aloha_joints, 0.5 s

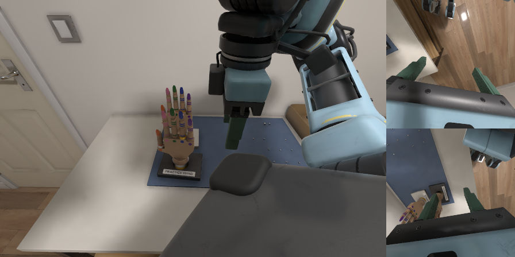R joints 152 70 -73 140 -46 110 -132, 257 -285 300, 1 -3 -100, -52 85 -3, 60. L joints 142 40 -62 119 130 -115 93, 322 173 366, 0 0 -100, 0 100 0, 110. Torso joints 376. Base. Head -52 40. Camera 177 -67 488, 47 -61 -64, -79 -61 0
[2.482, 0.695, -1.078, 2.082, 2.267, -2.008, 1.630, 1.00, 2.645, 1.220, -1.282, 2.450, -0.800, 1.926, -2.301, 0.55, 0.376, 0.000, 0.000, 0.000, -0.916, 0.700]

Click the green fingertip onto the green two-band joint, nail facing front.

[2.482, 0.694, -1.079, 2.083, 2.266, -2.007, 1.630, 1.00, 2.624, 1.179, -1.325, 2.292, -0.892, 1.972, -2.416, 0.13, 0.377, 0.000, 0.000, 0.000, -0.916, 0.700]
